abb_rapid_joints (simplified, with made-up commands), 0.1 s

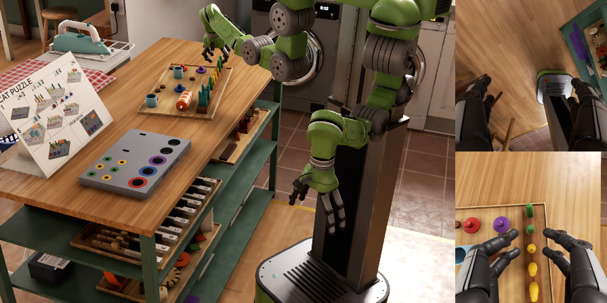R joints 91 -1 77 29 127 104 -77, -10 -752 107, -35 -32 -88, -67 74 0, 39, tips 18 -28 146, 18 28 147, -18 28 147, -18 -28 147. L joints 18 -33 95 55 74 -164 146, 424 309 127, 0 0 -100, 0 -100 0, 126, tips 18 74 147, 18 -74 147, -18 -74 147, -18 74 147. Torso joints 728. Base. Camera 1283 1083 1016, -50 -68 -53, -81 59 1
T_ROB_R: MoveAbsJ [90.5,-0.5,77.0,29.3,127.4,103.9,-77.5], v10, fine, tool0;
T_ROB_R: g_MoveTo 39.5;
T_ROB_R: Set_thumb [18.4,-27.9,146.3];
T_ROB_R: Set_index [18.4,27.5,146.5];
T_ROB_R: Set_middle [-18.4,27.5,146.5];
T_ROB_R: Set_ring [-18.4,-27.5,146.5];
T_ROB_L: MoveAbsJ [18.1,-32.9,95.4,55.5,74.0,-163.8,146.0], v10, fine, tool0;
T_ROB_L: g_MoveTo 126.1;
T_ROB_L: Set_thumb [18.4,74.0,146.6];
T_ROB_L: Set_index [18.4,-74.1,146.5];
T_ROB_L: Set_middle [-18.4,-74.1,146.5];
T_ROB_L: Set_ring [-18.4,74.1,146.5];
Set_torso [727.8];
Set_base [0.0,0.0,0.0];

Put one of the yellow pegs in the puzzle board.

T_ROB_R: MoveAbsJ [90.5,-0.8,76.6,29.6,127.6,103.4,-77.1], v20, fine, tool0;
T_ROB_R: g_MoveTo 38.6;
T_ROB_R: Set_thumb [18.4,-26.0,146.3];
T_ROB_R: Set_index [18.4,25.2,146.5];
T_ROB_R: Set_middle [-18.4,25.2,146.5];
T_ROB_R: Set_ring [-18.4,-25.2,146.6];
Set_base [0.0,0.1,0.0];
